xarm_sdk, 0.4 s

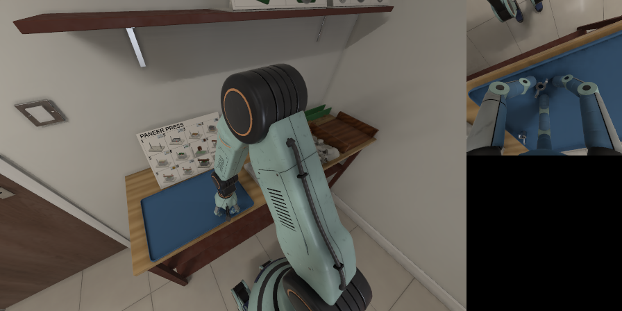R 342 32 19, 0 0 -100, 79 62 1, 32, tips 0 -24 147, 21 12 147, -21 12 147. Base. Camera 42 169 712, 61 -35 -71, -50 -86 0
arm.set_servo_cartesian([341.5, 31.8, 18.8, 179.7, 0.0, 128.1])
arm.set_gripper_position(192)
arm.move_thumb(0.0, -24.0, 146.7)
arm.move_index(21.0, 12.1, 146.8)
arm.move_middle(-20.7, 12.0, 146.7)
base.move(0.0, 0.0, 0.0)

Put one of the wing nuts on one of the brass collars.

arm.set_servo_cartesian([341.5, 32.0, 16.7, 179.6, 0.0, 128.1])
arm.set_gripper_position(125)
arm.move_thumb(0.0, -18.9, 146.7)
arm.move_index(16.0, 9.1, 146.7)
arm.move_middle(-15.7, 9.0, 146.7)
base.move(0.0, 0.1, 0.0)
